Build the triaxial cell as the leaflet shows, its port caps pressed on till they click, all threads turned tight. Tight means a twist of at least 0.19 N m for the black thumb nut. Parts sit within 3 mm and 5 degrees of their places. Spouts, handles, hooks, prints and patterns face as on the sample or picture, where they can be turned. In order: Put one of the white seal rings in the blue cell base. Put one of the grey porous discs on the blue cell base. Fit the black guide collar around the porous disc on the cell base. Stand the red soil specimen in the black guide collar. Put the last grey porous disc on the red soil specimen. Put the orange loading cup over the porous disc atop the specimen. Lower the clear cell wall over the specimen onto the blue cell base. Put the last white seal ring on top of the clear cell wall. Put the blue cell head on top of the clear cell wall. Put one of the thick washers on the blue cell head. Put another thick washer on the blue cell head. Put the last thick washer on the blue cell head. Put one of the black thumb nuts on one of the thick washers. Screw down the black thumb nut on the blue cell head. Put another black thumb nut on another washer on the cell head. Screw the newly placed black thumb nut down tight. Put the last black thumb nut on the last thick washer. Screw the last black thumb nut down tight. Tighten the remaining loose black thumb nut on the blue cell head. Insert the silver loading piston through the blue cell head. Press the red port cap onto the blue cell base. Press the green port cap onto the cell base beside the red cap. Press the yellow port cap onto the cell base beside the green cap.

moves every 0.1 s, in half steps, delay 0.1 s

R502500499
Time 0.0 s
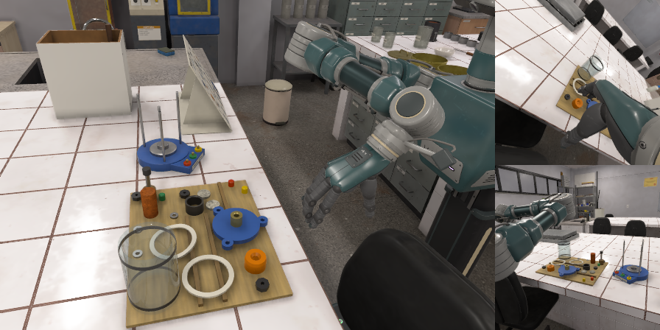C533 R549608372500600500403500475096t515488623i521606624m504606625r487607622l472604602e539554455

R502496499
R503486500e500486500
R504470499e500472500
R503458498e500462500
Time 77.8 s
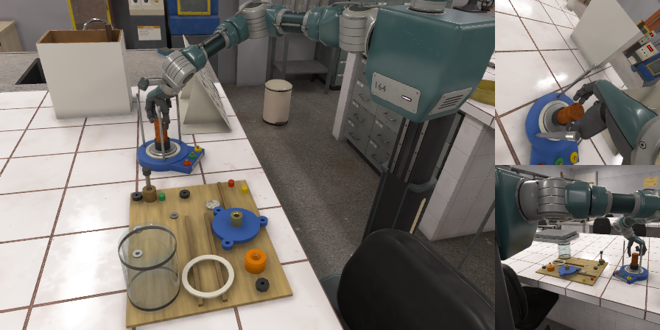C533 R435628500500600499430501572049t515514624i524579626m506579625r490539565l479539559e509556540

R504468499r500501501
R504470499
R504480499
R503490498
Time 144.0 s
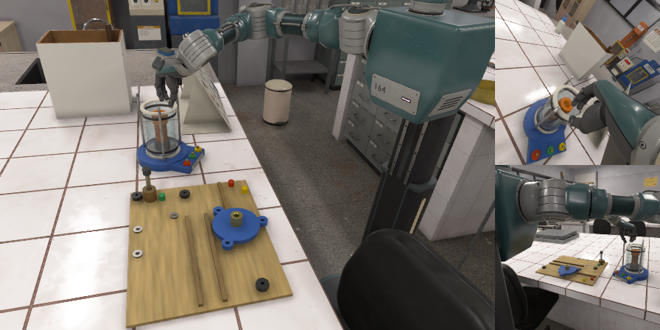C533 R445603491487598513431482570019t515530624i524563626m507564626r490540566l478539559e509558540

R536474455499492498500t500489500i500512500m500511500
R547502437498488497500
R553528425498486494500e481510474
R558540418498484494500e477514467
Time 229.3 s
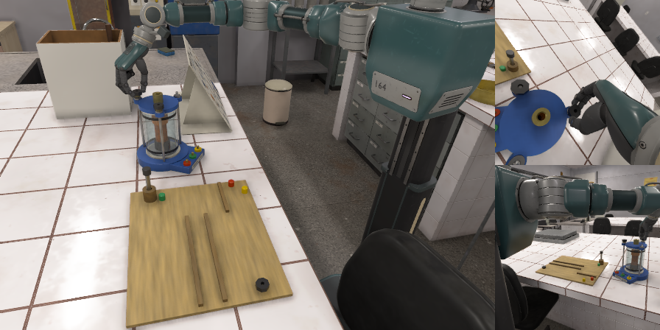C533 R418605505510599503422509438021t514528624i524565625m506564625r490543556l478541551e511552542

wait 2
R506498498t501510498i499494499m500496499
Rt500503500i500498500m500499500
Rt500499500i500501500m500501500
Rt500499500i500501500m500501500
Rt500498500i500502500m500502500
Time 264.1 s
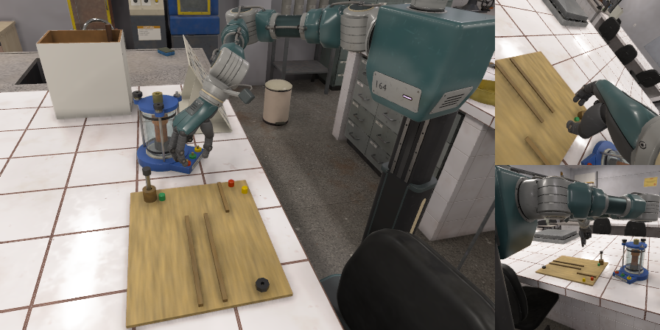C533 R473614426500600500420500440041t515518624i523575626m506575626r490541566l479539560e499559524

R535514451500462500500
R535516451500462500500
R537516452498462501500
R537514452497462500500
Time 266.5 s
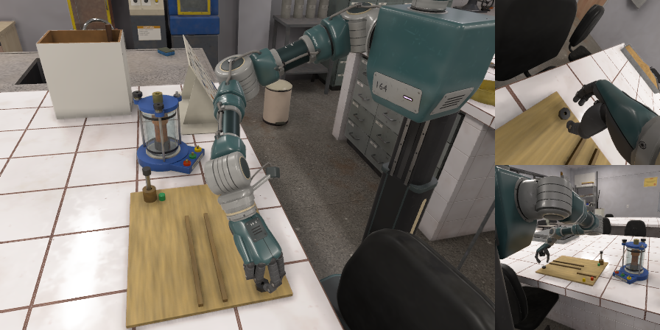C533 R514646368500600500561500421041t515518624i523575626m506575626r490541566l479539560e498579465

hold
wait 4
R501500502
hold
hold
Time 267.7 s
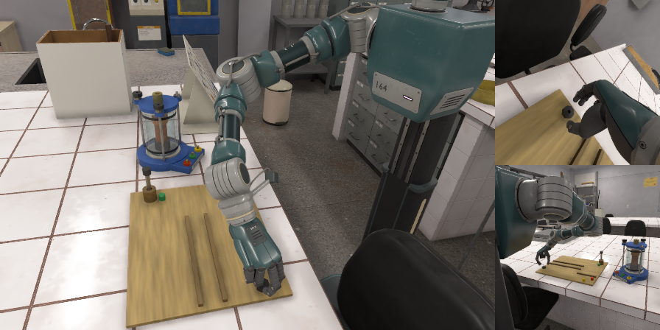C533 R514650369500600500562500421041t515518624i523575626m506575626r490541566l479539560e498580466

R506530501
R504518499
hold
hold
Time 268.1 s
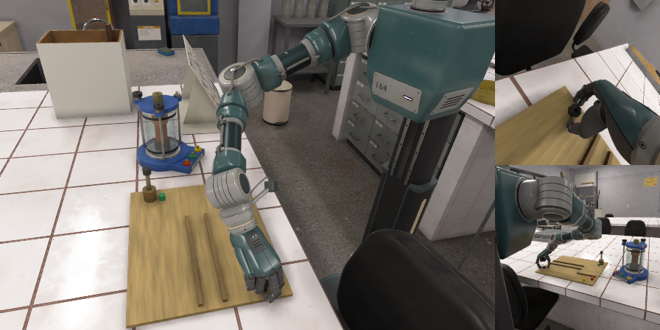C533 R514655370500600500562500422041t515518624i523575626m506575626r490541566l479539560e499583465

Rt500502500i500497500m500497500
Rt500504500i500495500m500495500
Rt500504500i500495500m500494500
Rt500504500i500494500m500494500
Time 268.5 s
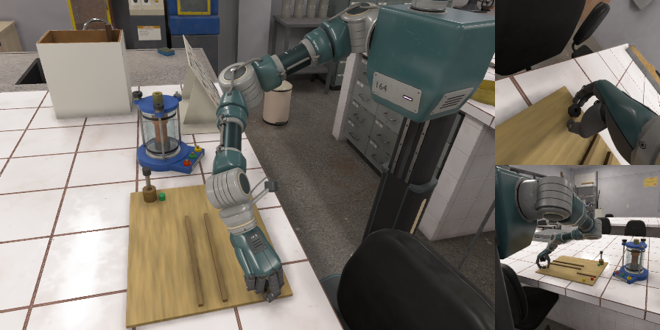C533 R514655370500600500562500422036t515521624i523571626m506571626r490541566l479539560e499583465

Rt499503500i500494500m500494500
Rt499503500i500494500m500494500
Rt500504500i500494500m500494500
Rt500504500i500494500m500494500
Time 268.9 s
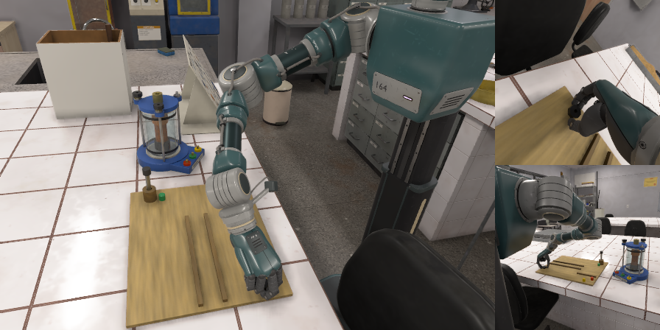C533 R514655370500600500562500422025t515524624i523565626m506564626r490541566l479539560e499583465

Rt500499500i500499499m500494499
Rt501504499i500497499m500498499
Rt501511498i499495498m500497498r500500498l500500498
Rt501516497i499494499m500497498r500500497
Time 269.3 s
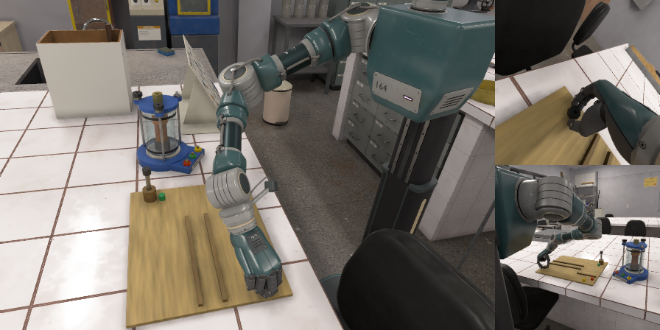C533 R514655370500600500562500422023t515523624i524563625m506561626r490541566l479539560e499583465

Rt500512497i499495498m500497498l501500497
Ri499493498m500496498r500500497
Rm500495498r500500497l501500497
Rt501511498
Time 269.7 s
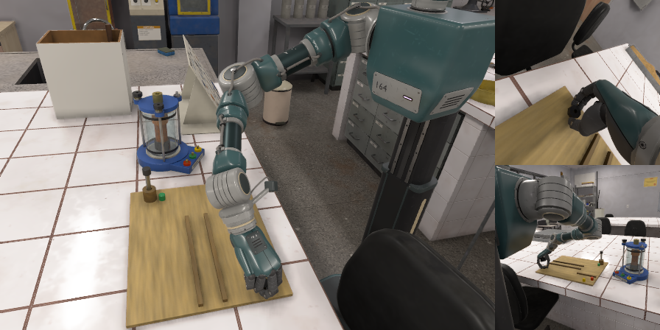C533 R514655370500600500562500422022t515526624i524563625m506562625r490541562l479539557e499583465

Rr500500497l500500498
R501494502m500495498l500500498
R498474507500504500500t501512497r499500497l500500498
R493454518500510500500t501513497i499493498l500501498
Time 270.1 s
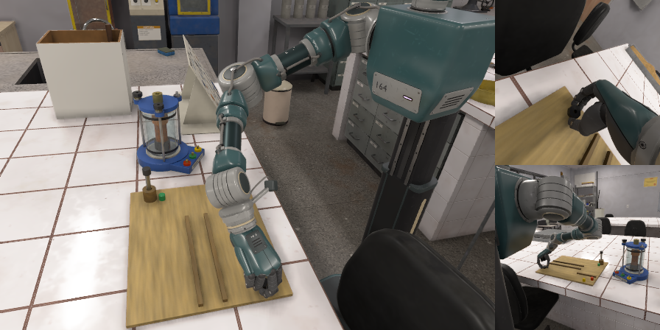C533 R514654370500600500562500422021t515525624i524563625m506561625r491540559l479539554e499583465

R483452538501522502500r500501498
R475462559501532502500i499492498m500494498l500501499e474462575
R470470570500536500500t502514497r500501499l500501499e478464584
R471472572499538498500r499501499e486468584
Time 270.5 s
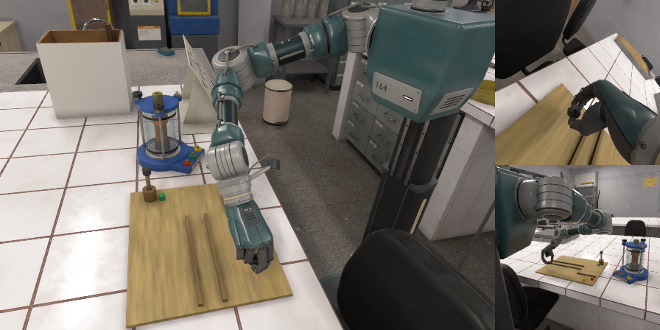C533 R509645380499600500547500412021t515526624i524563626m506561625r490541557l479540552e494576477

R472472569500538500500t502515496l500501499
R471472567500538500500t501515496r500501499
R472474569502538499500
R470474570502538499500
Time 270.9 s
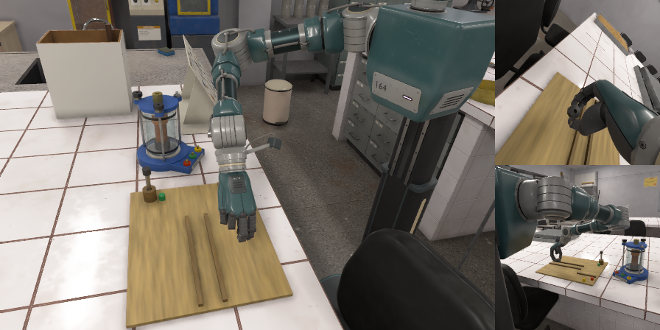C533 R502639395500600500520500402021t515526624i524563626m507561625r490542556l478542551e493569496

R470472570500538500500
R470472570500538500500
R472474569501536502500
R472474569501536502500
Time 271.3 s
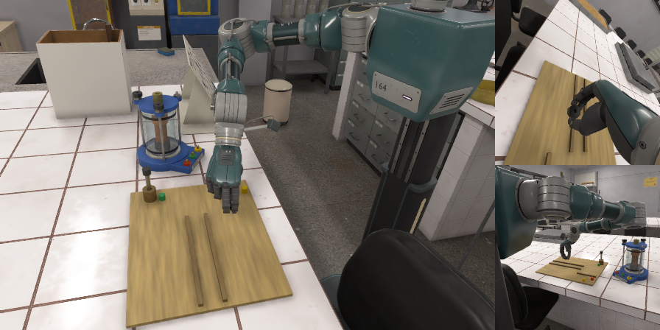C533 R495633411500600500491500400021t515526624i524563626m507561625r490542556l478542551e496566514

R469472569500538500500e527474565
R470474570502538499500e530478563
R472474569502538499500e533482560
R472474569500538500500e536480561
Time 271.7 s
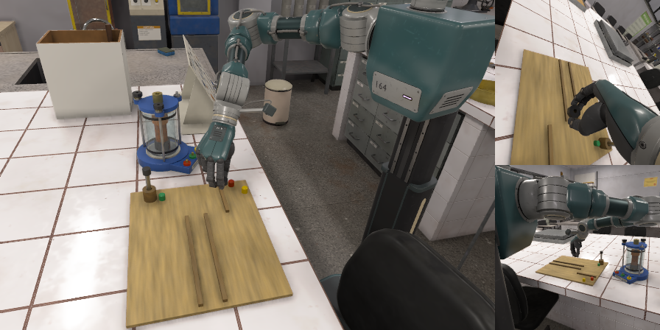C533 R488628427500600500464500407021t515526624i524563626m507561625r490542556l478542551e502561529

R469472569501538502500
R469472569501538502500
R469472569500538500500
R470472570500536500500
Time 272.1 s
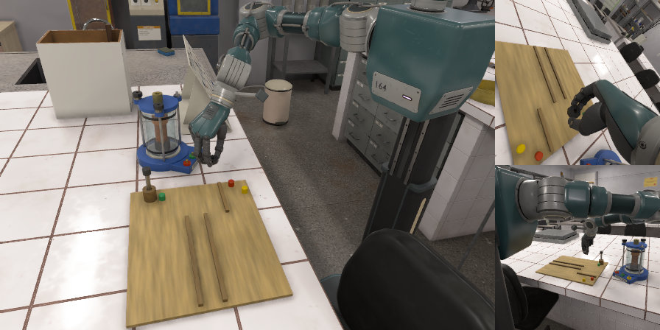C533 R480622442500600500438500421021t515526624i524563626m507561625r490542556l478542551e510557541

R472472569501536502500
R472472569501538502500
R471474567502538499500
R469472569502538499500
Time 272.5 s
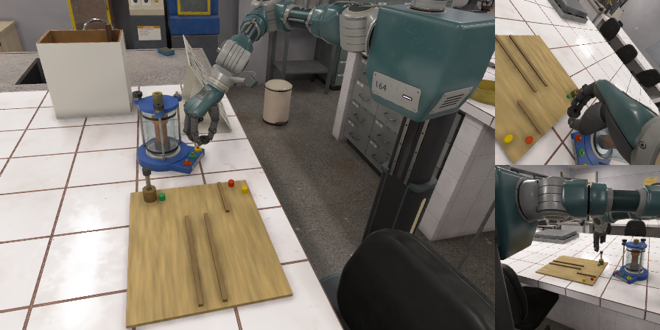C533 R473616458500600500419499442021t515526624i524563626m507561625r490542556l478542551e518553550

R469472569500538500500
R470472570501538502500
R470472570501538502500
R470472570500538500500
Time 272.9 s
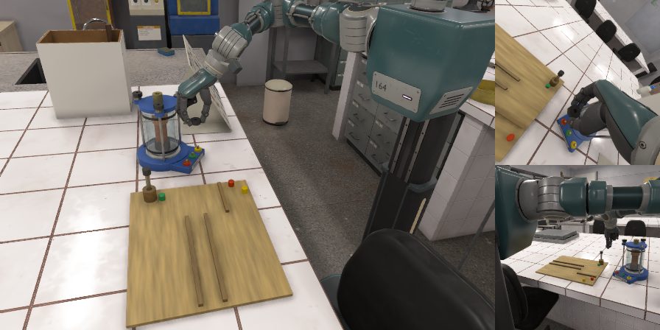C533 R466610473500600500405500467021t515526624i524563626m507561625r490542556l478542551e526550555

R469472569500536500500
R469472569501536502500
R470472570501538502500
R472472569500538500500
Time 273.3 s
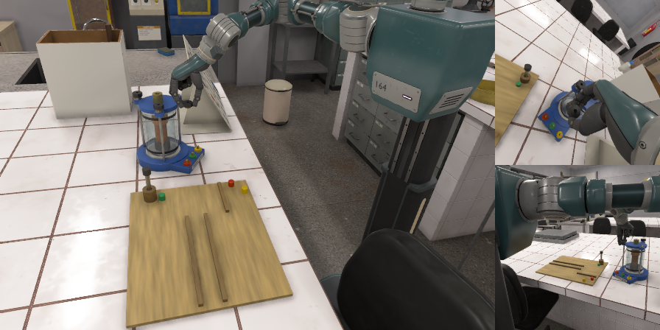C533 R459604489499600500400499495021t515526624i524563626m507561625r490542556l478542551e531548559

R469472569500538500500
R469472569503538500500
R472476566503536500500
R475484559501532502500
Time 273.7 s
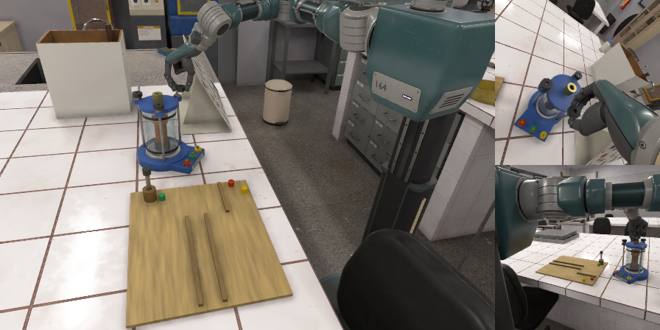C533 R451598504500600500403500524021t515526624i524563626m507561625r490542556l478542551e533547560

R484502542501522502500
R493520520500512500500
R499518506
hold
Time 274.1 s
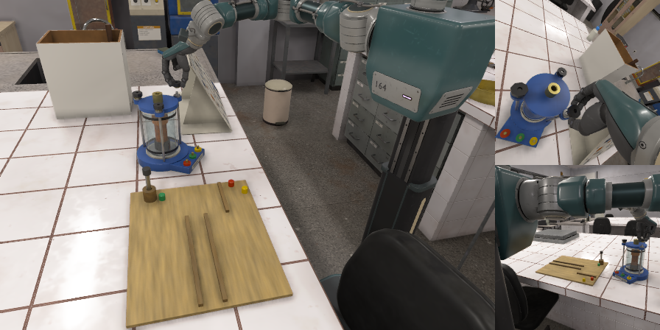C533 R448600512500600500407500538021t515526624i524563626m507561625r490542556l478542551e533547560

R504498499501500502500
R504498499
hold
hold
hold
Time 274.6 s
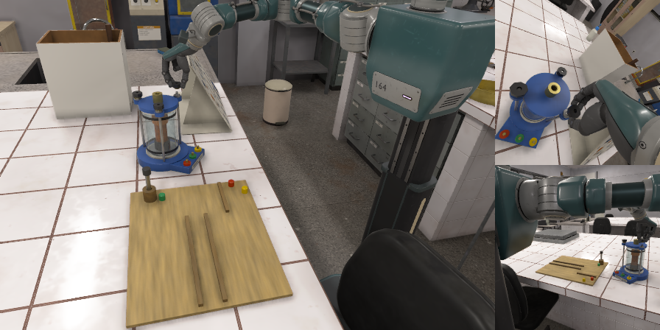C533 R448600512499600500407499538021t515526624i524563626m507561625r490542556l478542551e533547560

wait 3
R503496498
hold
R503498498
hold
hold
R503502500
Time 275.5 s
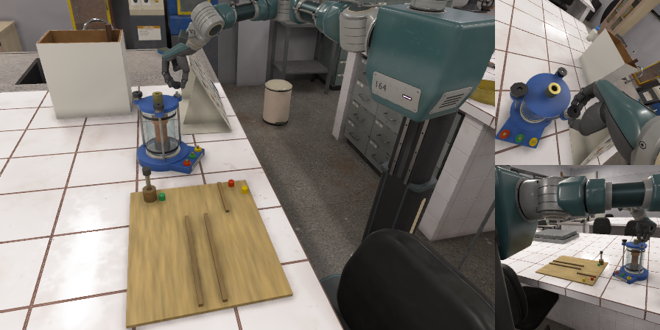C533 R448600512499600500407499538021t515526624i524563626m507561625r490542556l478542551e533547560

R503506500
R503510500499500498500
R503510500
R502508499
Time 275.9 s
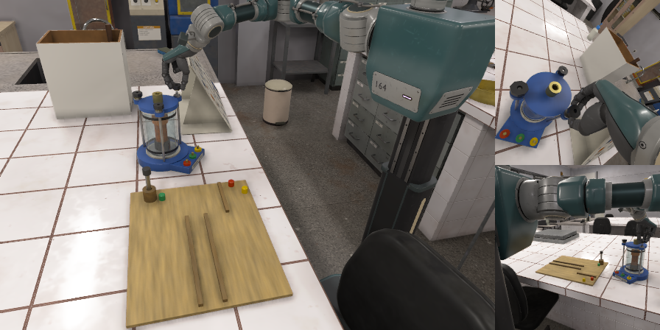C533 R448602512500600500407500538021t515526624i524563626m507561625r490542556l478542551e533547560

R502508499
R503508500
R504508499
R504510499
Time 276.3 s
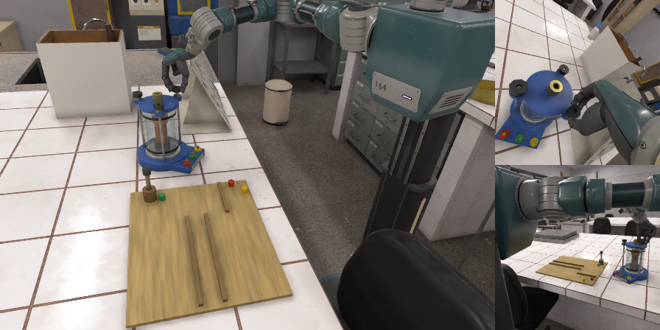C533 R447604513500600500407500538021t515526624i524563626m507561625r490542556l478542551e533547560

R503510498
Rt502514497i498490497r499501500
R503498498
hold
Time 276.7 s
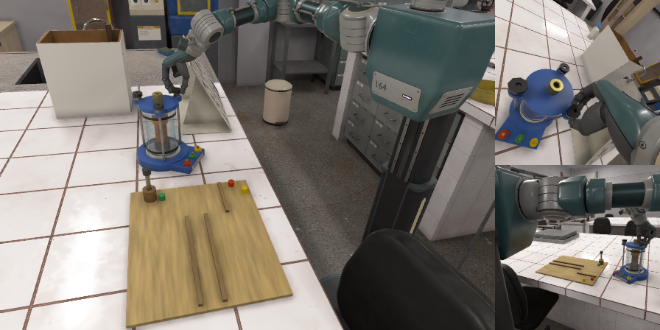C533 R447605513500600500407500538021t515527624i524563626m507561625r490543556l478542551e533547560

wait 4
R505498496t502511497i499493498m499495498
R504498495t501504499i500498499m500498499
Rt500499500i500501500m500501500
Rt500499500i500501500
Rt500498500i500502500m500502500
Rt500497500i500502500m500502500
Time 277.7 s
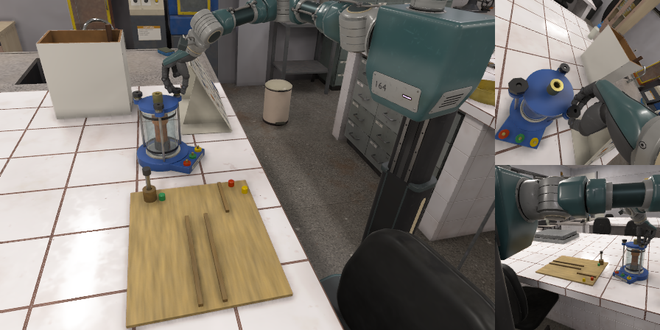C533 R447605513500600500407500538024t515525624i524565626m506563626r489543556l478542551e533547560

Rt500494500i500507500m500507500r500499501l500499501
Rt500493500i500509500m500512499r500500503
Rt501496500r500499504l501498505
Rt501499500i500503499m500505499r501497505l501499504
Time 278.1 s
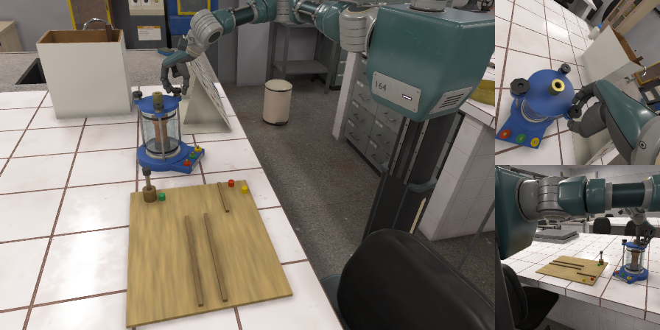C533 R447605512500600500407500537036t514520624i524571626m506570626r490542557l478541552e532547560

Rr501497504
Rt500501500m500499500r500498504l501499503
Rr500500502
Rr500500502l500499503
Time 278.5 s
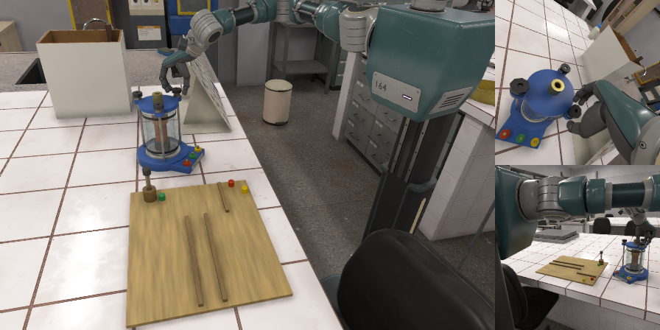C533 R447605512500600500407500537041t515519624i524574625m506575625r490539563l479539556e532547560

Rr500500502
hold
Rr500501501l500501501
hold
R500498497
R487496492
R472494486
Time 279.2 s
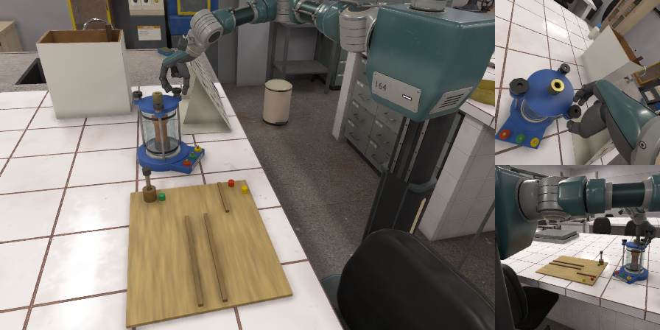C533 R447605512500600500407500538040t515519624i524574625m506575625r490540566l478539559e532548560

R469496489
R472498496
R477498510
R482498519t499503500
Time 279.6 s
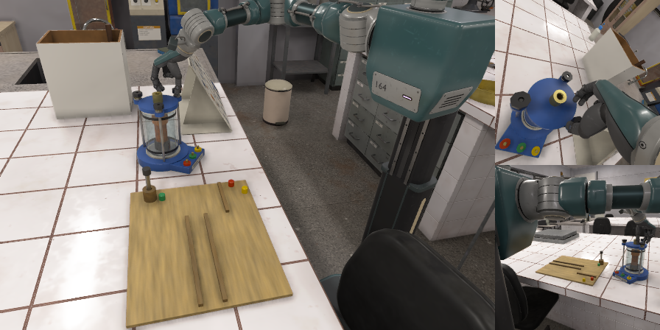C533 R441605510500600500407501537043t516517625i524574625m506575625r490540566l478539559e527549556

R492498526
R503500530t495504499
R514500532t492502499
R526502528t490498500
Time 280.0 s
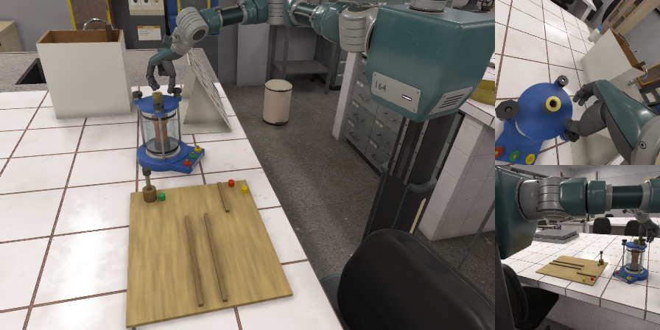C533 R437604514500600499407500538037t522523624i524574625m506575625r490540566l478539559e527549557

R534502515t490493501
R537502499502498499500t493489501
R532500486t498490501
R524500479t500492501
